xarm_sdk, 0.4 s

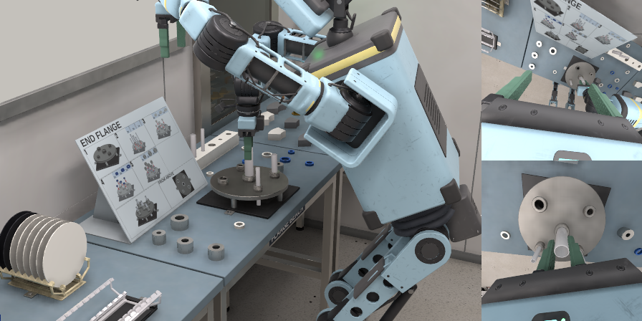R 370 -40 136, -1 1 -100, 15 -99 -1, 24. L 520 141 481, 0 0 -100, 0 -100 0, 110. Base. Camera -121 1867 908, 24 -90 -37, -97 -26 -1
right.set_servo_cartesian([369.9, -39.6, 135.8, -179.6, 0.5, 8.7])
right.set_gripper_position(187)
left.set_servo_cartesian([520.2, 141.4, 481.0, 180.0, -0.2, 0.0])
left.set_gripper_position(850)
base.move(0.0, 0.0, 0.0)

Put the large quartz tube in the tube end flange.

right.set_servo_cartesian([369.8, -39.5, 103.9, -179.6, 0.4, 8.6])
right.set_gripper_position(157)
base.move(-0.2, -0.1, 0.0)
